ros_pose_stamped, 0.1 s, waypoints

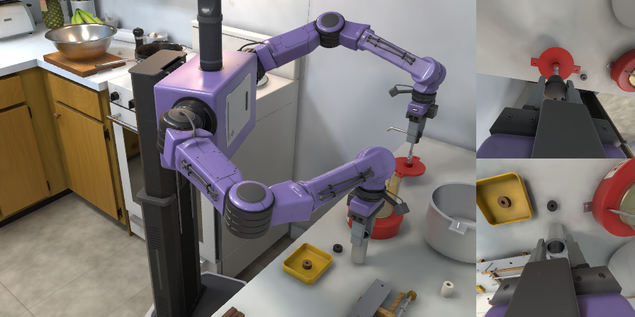R 514 -157 909, 0 0 -100, 35 94 0, 42. L 612 293 983, 0 0 -100, -35 -94 0, 40. Base. Camera 528 -1101 1662, -29 81 -51, 94 34 0
right_pose: {position: {x: 0.5140, y: -0.1572, z: 0.9092}, orientation: {x: -0.178, y: -0.984, z: 0.001, w: 0.002}}
right_gripper: {position: 0.0417}
left_pose: {position: {x: 0.6122, y: 0.2932, z: 0.9827}, orientation: {x: -0.984, y: 0.177, z: 0.000, w: 0.001}}
left_gripper: {position: 0.0403}
base: {forward: 0.0000, left: 0.0000, turn_left: 0.000}

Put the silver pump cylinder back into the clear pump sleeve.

right_pose: {position: {x: 0.5139, y: -0.1569, z: 0.9679}, orientation: {x: -0.177, y: -0.984, z: 0.001, w: 0.003}}
right_gripper: {position: 0.0314}
left_pose: {position: {x: 0.6113, y: 0.2940, z: 0.9851}, orientation: {x: -0.985, y: 0.173, z: 0.000, w: -0.002}}
left_gripper: {position: 0.0305}
